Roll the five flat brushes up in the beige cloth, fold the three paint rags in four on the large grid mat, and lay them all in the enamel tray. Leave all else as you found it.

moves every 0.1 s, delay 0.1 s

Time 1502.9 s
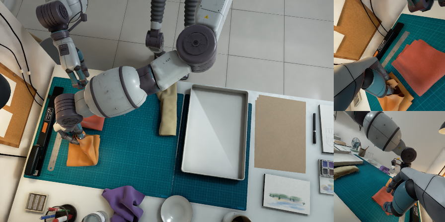C573 R418729354521594472511469405030t521533653i530583654m506583654e404743490 L409750297525588460591465480000t520453654i530435656m506436654e521664347

L502500500t501497499i500500499m500498501e503508501
L502499499t501502500i500497499m500495501e504509501
L502500500t501501500i500498499m500498500e503509501
L502499499t501505500i500495499m500495500e503504500
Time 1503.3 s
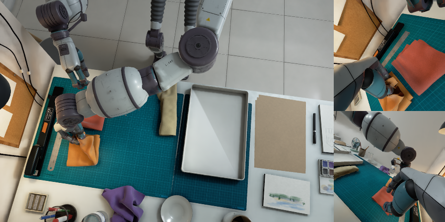C573 R418729354521594472511469405030t521533653i530583654m506583654e404743490 L409750297525588460591465480000t521452653i530432655m506433655e522667347

L501498499t501507500i500493500m500493500
L498500500t500508500i500492501m500492500
L495501501i500495501m500495500
L493501502
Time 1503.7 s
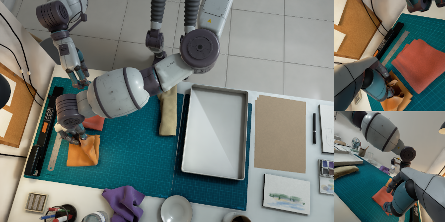C573 R418729354521594472511469405030t521533653i530583654m506583654e404743490 L410749297525588460591465480013t522459653i530425654m506425655e523668347

L493501501
L493501501
L492500501
L492500501
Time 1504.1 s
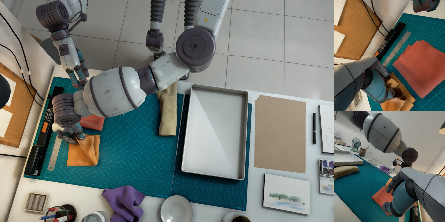C573 R418729354521594472511470405030t521533653i530583654m506583654e404743490 L407750297525588460591464480018t521461653i530423655m506423655e520668348

L491500501
L491500501500499501500
L490499501
L491500500
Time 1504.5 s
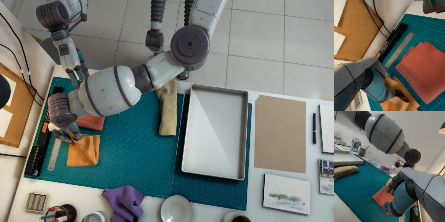C573 R418729354521594472511470405030t521533653i530583654m506583654e404743490 L404750298525588460591465480018t521461653i530423655m506423655e516669350

L491499501500499501500
L493495500500499503500
L496490500500499504500
L498487499501499505500
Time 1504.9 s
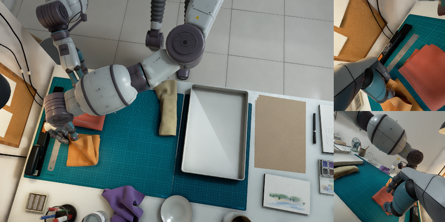C573 R418729354521594472511470405030t521533653i530583654m506583654e404743490 L400749298524589461593467482018t521461653i530423655m506423655e513669351

L498488499501500505500
L498489499501500505500
L499489499501499505500t500501500i500499500m500499500
L504488500502498506500
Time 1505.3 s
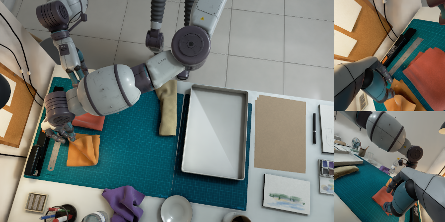C573 R418729354521594472511469405030t521533653i530583654m506583654e404743490 L399744298518591462595473482018t521461653i530423655m506423655e517668349

L509488500503497507500
L513489499503497508500t500502500i500499500m500499500
L512490500503497508500t500501500
L512490500503496508500t500502500i500498500m500498500
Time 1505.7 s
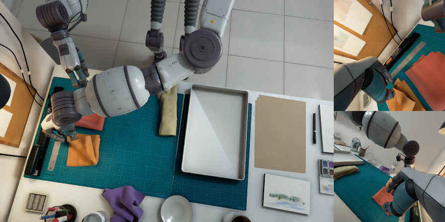C573 R418729354521594472511469405030t521533653i530583654m506583654e404743490 L401739298511593465597483485020t521462653i530422655m506422655e526668346

L511490500503496507500
L508493499502498505500
hold
L499500500500500500500
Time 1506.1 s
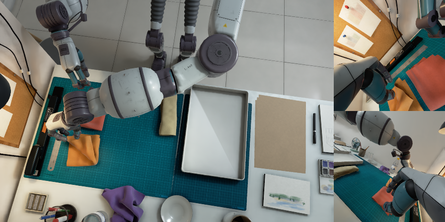C573 R418729354521594472511469405030t521533653i530583654m506583654e404743490 L405735298503595469599493489023t521464653i530420655m506420655e536670344

L499501501
hold
L502500499t500501500i500499500m500499500
R500500499499500500500 L508498496501499502500
